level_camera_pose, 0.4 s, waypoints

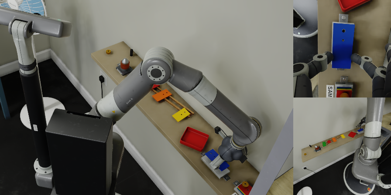R 410 1329 934, -10 98 18, 80 -3 60, 40, tips 0 -33 175, 30 101 174, 0 30 177, -30 101 174. Base. Camera 2268, 6 72 69, 100 -8 0
R603832484490598518580497560040t500500500i500500500m500500500r500500500 B500500500

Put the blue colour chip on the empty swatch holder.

R603835484490598518580497560025t500508498m500487497
